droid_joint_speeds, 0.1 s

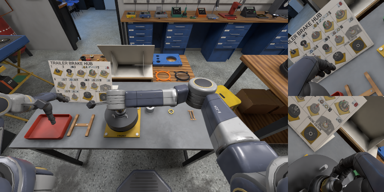R joints -5 78 -90 87 41 -83 83, 455 135 168, 0 0 -100, 98 20 0, 29, tips 14 24 124, 24 68 125, 6 68 125, -10 40 63, -21 39 57. L joints 95 55 -62 118 62 -91 4, 388 395 240, 0 0 -100, -100 0 0, 96, tips 15 12 123, 21 -106 124, 4 -106 125, -13 -107 122, -28 -104 102. Torso joints 670. Base. Head 0 50. Camera 110 2 677, 64 0 -77, 0 -100 0

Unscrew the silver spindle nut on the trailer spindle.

[0.25, -0.01, -0.02, 0.15, 0.08, 0.46, -0.66, 0.85, 0.000, 0.000, 0.000, -0.001, -0.012, 0.001, 0.002, -0.012, -0.001, 0.000, 0.000, -0.011, 0.000, 0.000, 0.000, 0.00, 0.00, 0.00, 0.00, 0.00, 0.00, 0.00, 0.00, 0.000, 0.000, 0.000, 0.000, 0.000, 0.000, 0.000, 0.000, 0.000, 0.000, 0.000, 0.000, 0.000, 0.000, 0.000, 0.000, 0.000, 0.000, 0.00, 0.00, 0.00]
